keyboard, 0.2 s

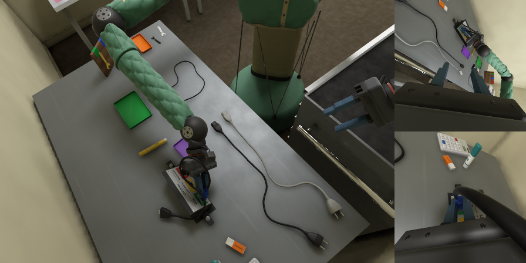R -108 818 210, 6 58 -81, -67 -58 -47, 13. L 265 614 332, -81 58 -9, -55 -71 44, 52. Camera 885, -14 87 47, 99 16 0

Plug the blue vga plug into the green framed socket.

R> z21
